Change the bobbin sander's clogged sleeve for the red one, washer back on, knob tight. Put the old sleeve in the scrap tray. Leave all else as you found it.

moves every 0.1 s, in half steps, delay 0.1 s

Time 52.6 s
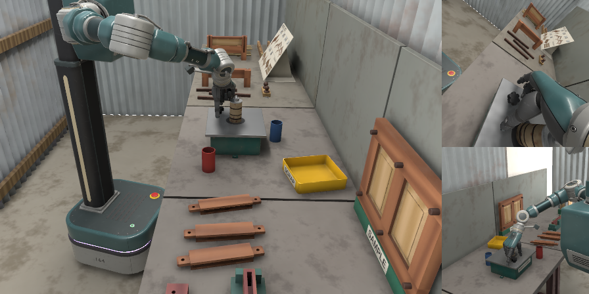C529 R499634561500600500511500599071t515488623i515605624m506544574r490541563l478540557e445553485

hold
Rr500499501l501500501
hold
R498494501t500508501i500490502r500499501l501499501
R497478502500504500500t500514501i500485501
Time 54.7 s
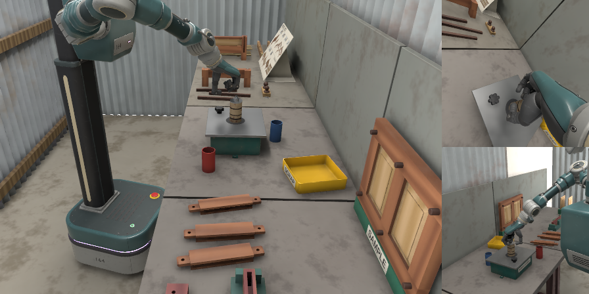C529 R505618554500600500586500551015t517526606i517567607m506544574r490540566l479539559e438531484

R513488487499540498500
R513488487499540498500
R511488489500540500500
R511490489500540500500
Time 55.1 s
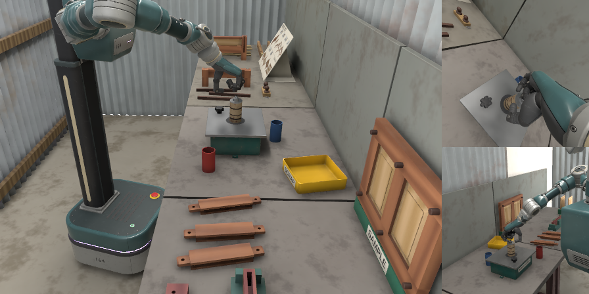C529 R508616551500600500597500525017t517524606i517569607m506544575r490540566l478539560e438534483

R513490487500540500500
R512490486500540500500
R512490486500540500500e514494515
R513492487499540498500e516490518
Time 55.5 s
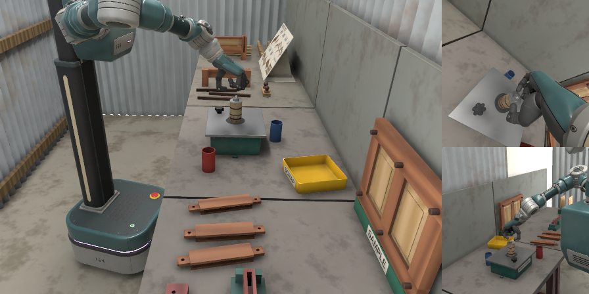C529 R510614548500600500600500497017t517524606i517569607m506544575r490540566l478539560e441534485

R513496487499540498500
R510504490500538500500
R507512492500534500500
R503524498500522500500
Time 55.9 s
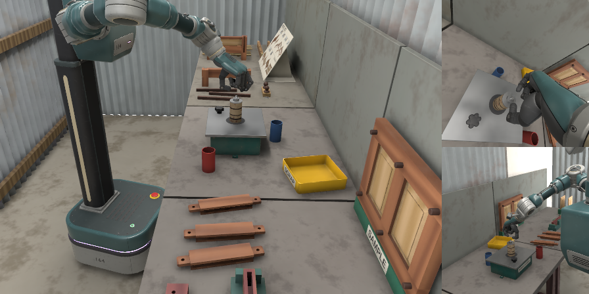C529 R513614545500600500596500470017t517524606i517569607m506544575r490540566l478539560e445534489

R500528500500510500500
R498520501
hold
hold
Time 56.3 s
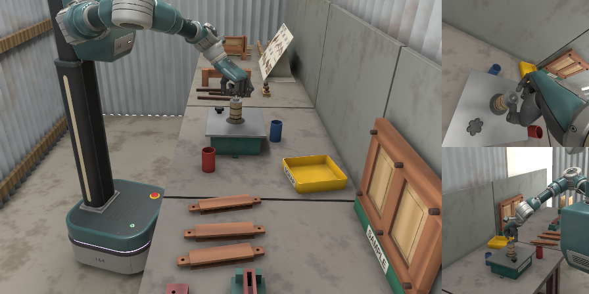C529 R513618545500600501593500464017t517524606i517569607m506544575r490540566l478539560e446536490

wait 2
R498500501
R498504501
R498510501
R500512503
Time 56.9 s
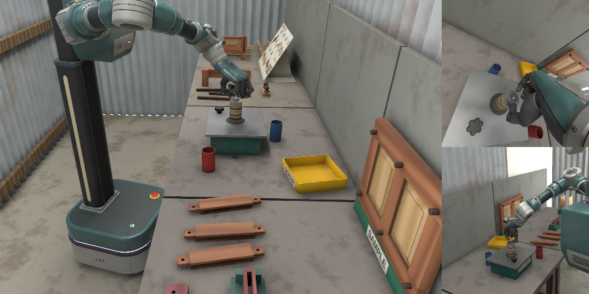C529 R513619545500600500593500464017t517524606i517569607m506544575r490540566l478539560e446537490

R500510503
R497508502e504498505
R497510502e504498505
R500510503e505504504
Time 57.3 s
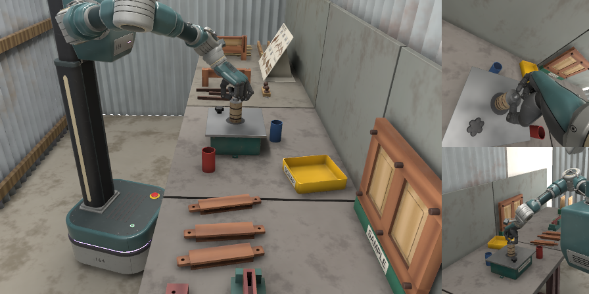C529 R513621545500600500593500464017t517524606i517569607m506544575r490540566l478539560e447537490

R500510503e503512498
R498498501i499501501
hold
Rt500500501
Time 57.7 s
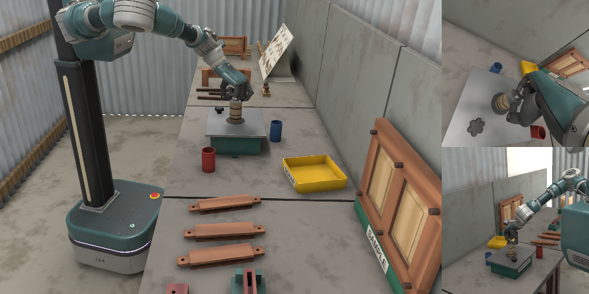C529 R513621545500600500593500464017t517524606i517569607m506544575r490540566l478539560e447538490

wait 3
Rt501505500i501495501
Ri501495500
Ri501495500
Ri500495500
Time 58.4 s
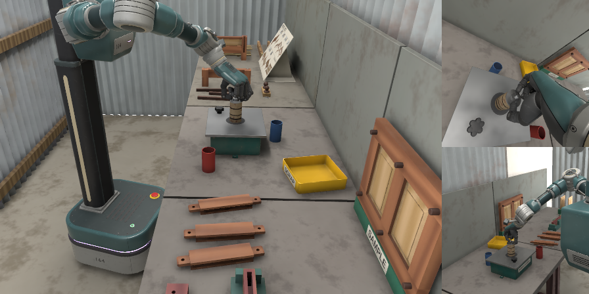C529 R513621545500600500593500464011t518528607i518565608m506544575r490540566l478539560e447538490

Rt500501500i500495500
Rt500502500i500495500
Rt500503500i500501500
Rt500500499i500499499m500500499
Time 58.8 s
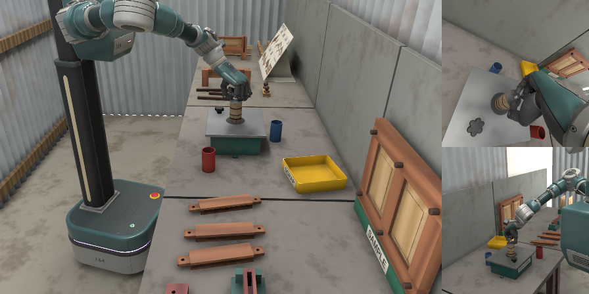C529 R513621545500600500593500464007t518530607i518562608m506544575r490540566l478539560e447538490

Rt500503498i501496498m500500498r500500498l501500498
Rt500505497i501492497m500500497r500500497l501500497
Rt500506497i501492497m500500497r500500497
Rt501507497i502492497m500500497r500500497l501500497
Rm500500497r500500497
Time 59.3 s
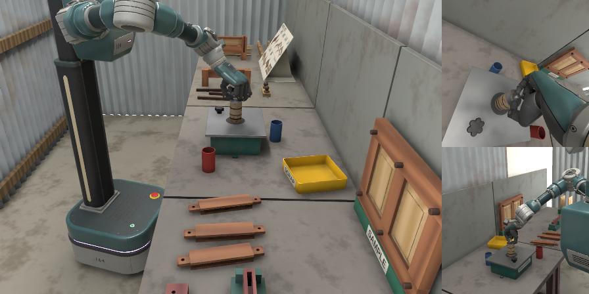C529 R513621545500600500593500464006t518531606i518561608m506544571r490540563l479539557e447538490

Rm500500497r500500497l501500498
Rm500500497r500500497l500500498
R498498504
R498484504i500491496m500500497r500501497l500500498
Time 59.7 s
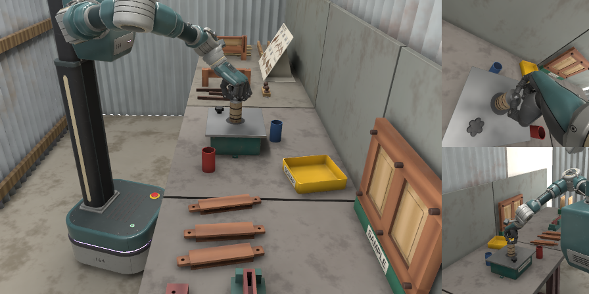C529 R513621545500600500593500464006t518532606i519561608m506544568r490540560l479539554e447538490

R498468504
R498452501m500500497l500501498e486472498
R497446500e483464501
R491456492m500501498r499501499l500501499e480474493
